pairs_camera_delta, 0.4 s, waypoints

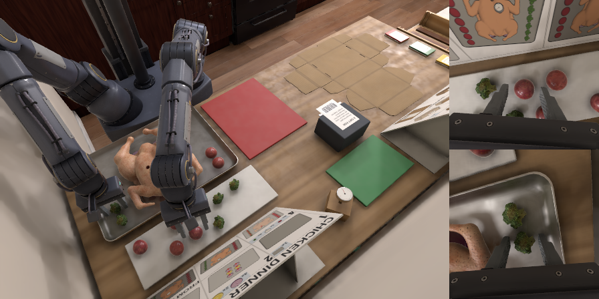R -325 173 789, 7 57 82, -91 37 -19, 47. L -81 211 710, 15 74 66, -94 31 -14, 52. Base. Camera 742, -7 -57 -82

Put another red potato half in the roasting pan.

L: position x=+1 y=+12 z=+17 | base forward=+0 left=+0 turn_left=+0.0
